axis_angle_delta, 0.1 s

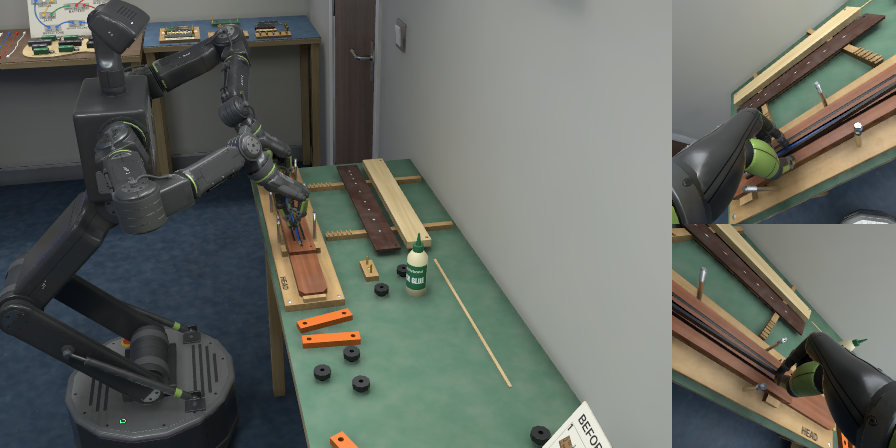R 417 -342 83, 0 -9 -100, 100 0 0, 0, tips 15 41 124, 16 54 126, 6 45 63, -11 43 56, -22 42 51. L 420 -57 60, 0 -8 -100, -100 2 0, 6, tips 15 -32 125, 15 -62 125, 7 -44 65, -10 -42 59, -22 -40 53. Base. Camera 217 -1841 916, 17 86 -48, 98 -20 0

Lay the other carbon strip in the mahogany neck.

right position: 0.0 0.0 0.0; thumb: 0.3 2.1 -0.9; index: 0.5 -2.3 -1.1; middle: 0.0 0.0 0.0; ring: 0.0 0.0 0.0; little: 0.0 0.0 0.0
left position: 0.0 0.0 0.0; gripper: 0.7; thumb: 0.0 0.0 0.0; index: 0.0 -0.2 0.0; middle: 0.0 0.0 0.4; ring: 0.0 0.0 0.2; little: 0.0 0.1 0.3
base: 0.0 0.0 0.0
